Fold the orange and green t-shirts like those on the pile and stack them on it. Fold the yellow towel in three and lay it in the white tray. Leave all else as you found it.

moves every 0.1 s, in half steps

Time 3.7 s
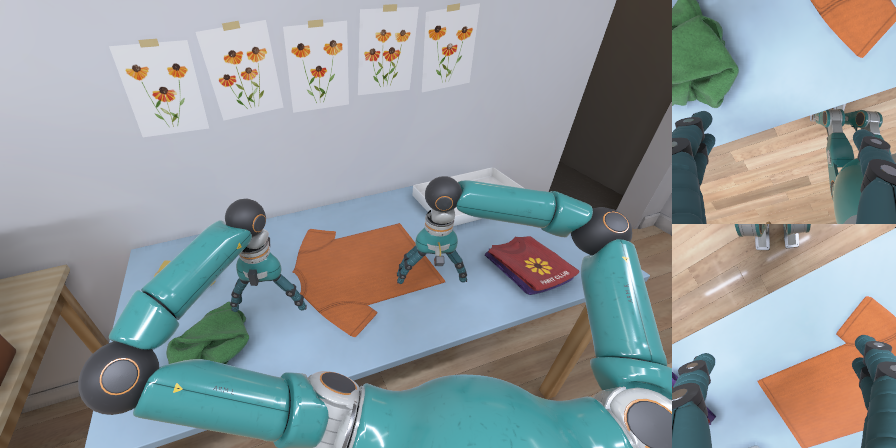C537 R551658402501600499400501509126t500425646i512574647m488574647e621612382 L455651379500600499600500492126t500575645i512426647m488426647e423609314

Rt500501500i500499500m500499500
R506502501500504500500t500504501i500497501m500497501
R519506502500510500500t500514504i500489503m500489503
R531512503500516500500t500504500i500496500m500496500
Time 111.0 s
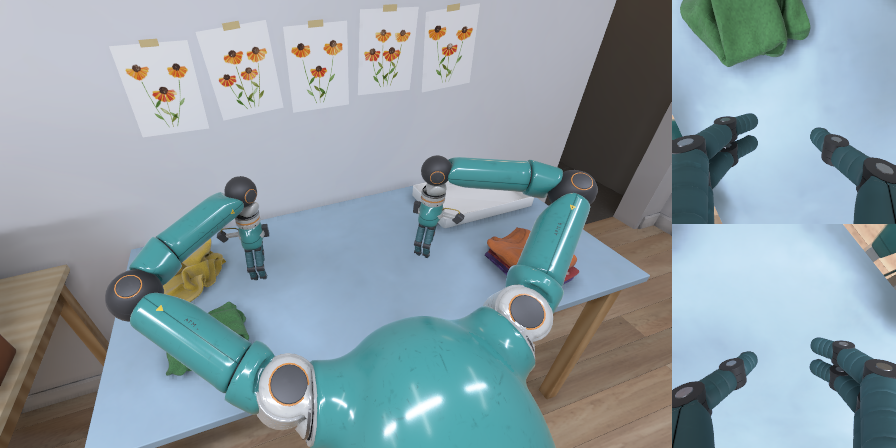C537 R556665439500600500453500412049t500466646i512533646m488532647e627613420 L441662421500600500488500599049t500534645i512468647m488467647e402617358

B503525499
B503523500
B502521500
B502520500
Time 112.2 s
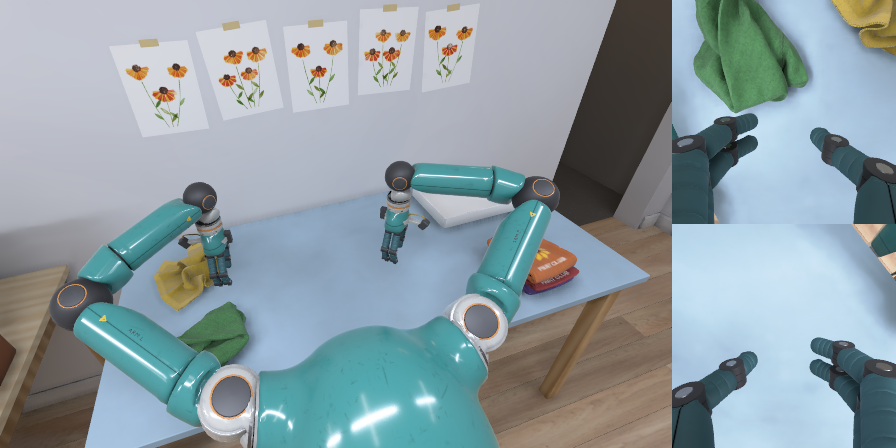C537 R533665434500600500453500412049t500466646i512533646m488532647e606613416 L418662417500600500488500599049t500534645i512468647m488467647e381617354

hold
hold
hold
hold
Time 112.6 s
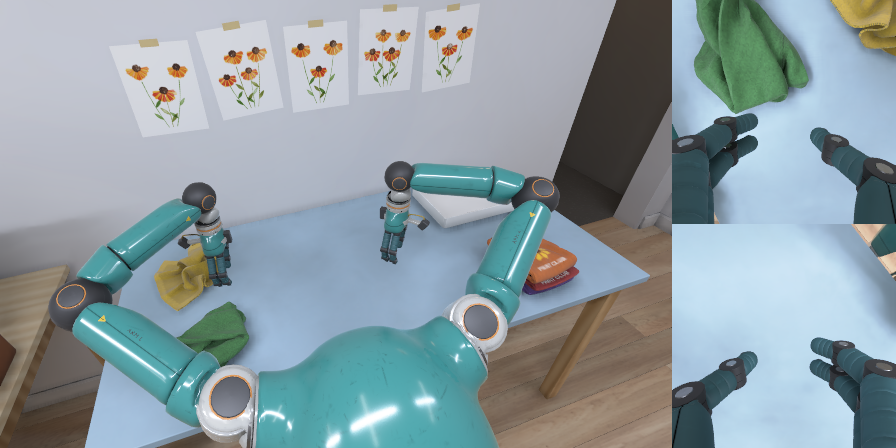C537 R533665434500600500453500412049t500466646i512533646m488532647e605613416 L418662417500600500488500599049t500534645i512468647m488467647e381617354

L495510503500498500500
L492520508500494500500t500499500i500501500
L487532513500492500500m500501500
L483542516500490500500m500501500
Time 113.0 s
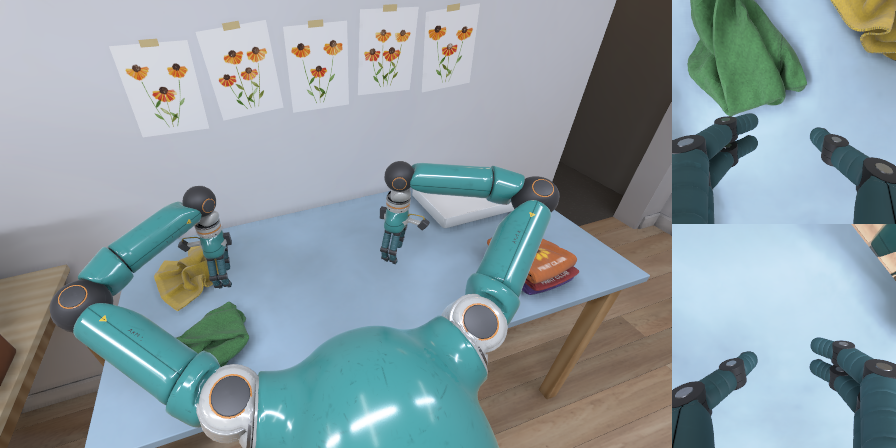C537 R533665434500600500453500412049t500466646i512533646m488532647e605613416 L416666418500600500484500599048t500533645i512468647m488467647e380619355

L481546517500488500500t500495499i500504499m500504499
L479544517500488500500t500498500i500502500m500503500
L481544517500488500500t500494499i500505499m500505499
L481544517502488500500t500499500i500501500m500502500
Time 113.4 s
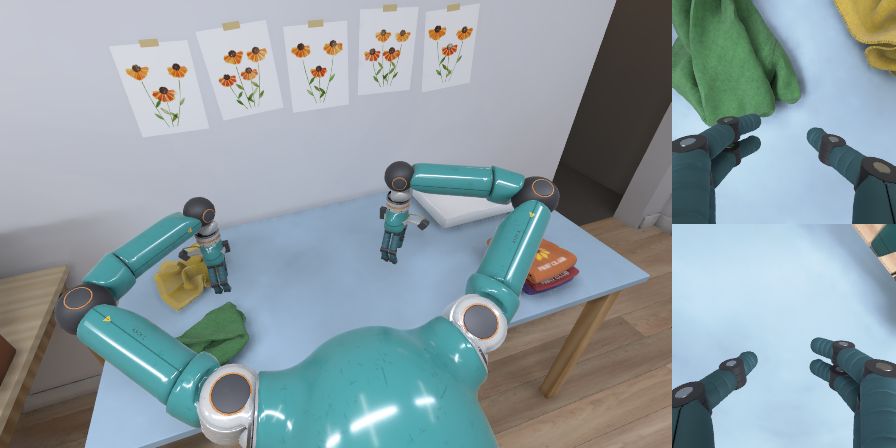C537 R533665434500600500453500412049t500466646i512533646m488532647e605613416 L412676422500600499475501597041t500530645i512471646m488471646e379623356

L483544516502486500500t500495499i500504499m500503499
L483544514500486500500t500499501i500501501m500502501
L484546512500484500500t500495500i500504500m500504500
L486548511500482500500t500500501i500501501m500501501e499510504
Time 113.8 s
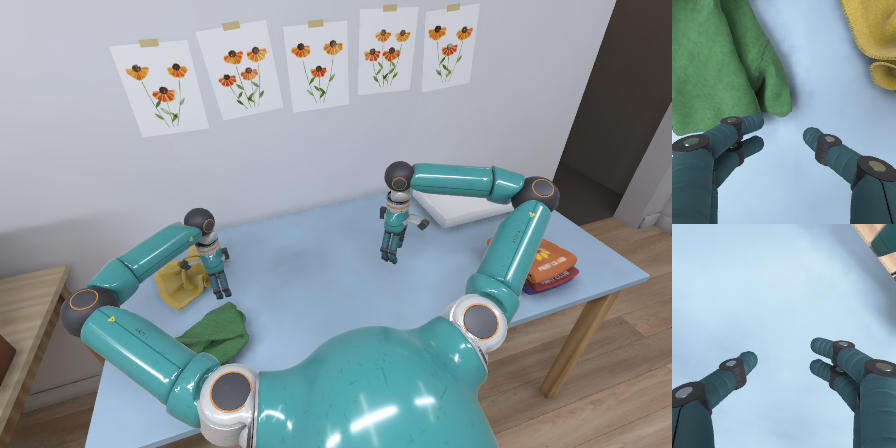C537 R533665434500600500453500412049t500466646i512533646m488532647e605613416 L408686425500600500465500594035t500526645i512474647m488474646e379627357

L491550506500484500500t500496499i500504499m500503499
L497548503502488500500t500502500i500499500m500500501
L498550498502492500500i500499500
L498548498500494500500
